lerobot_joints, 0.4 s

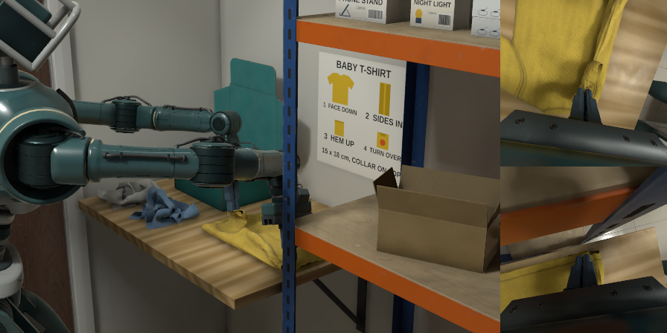R joints 86 22 -105 62 -98 91 -62, 562 -232 37, -8 -35 -93, -97 -20 16, 2. L joints 75 16 -77 73 84 -83 -21, 528 16 73, -3 -24 -97, -96 -25 9, 3. Torso joints 360. Base. Camera -142 -1596 754, 39 87 -31, 91 -41 -1
{"right_j1.pos": 86.5, "right_j2.pos": 22.1, "right_j3.pos": -105.0, "right_j4.pos": 61.9, "right_j5.pos": -97.5, "right_j6.pos": 91.2, "right_j7.pos": -61.8, "right_grip.pos": 2, "left_j1.pos": 75.2, "left_j2.pos": 16.5, "left_j3.pos": -77.4, "left_j4.pos": 72.8, "left_j5.pos": 83.6, "left_j6.pos": -83.4, "left_j7.pos": -21.0, "left_grip.pos": 2, "t1.pos": 359.6, "forward.pos": 0.0, "left.pos": 0.0, "turn_left.pos": 0.0}

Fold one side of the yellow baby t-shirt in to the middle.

{"right_j1.pos": 85.2, "right_j2.pos": 17.2, "right_j3.pos": -105.7, "right_j4.pos": 53.4, "right_j5.pos": -97.3, "right_j6.pos": 92.7, "right_j7.pos": -65.2, "right_grip.pos": 0, "left_j1.pos": 74.9, "left_j2.pos": 13.5, "left_j3.pos": -77.6, "left_j4.pos": 60.8, "left_j5.pos": 85.7, "left_j6.pos": -80.9, "left_j7.pos": -30.4, "left_grip.pos": 1, "t1.pos": 359.8, "forward.pos": 0.0, "left.pos": 0.0, "turn_left.pos": 0.0}
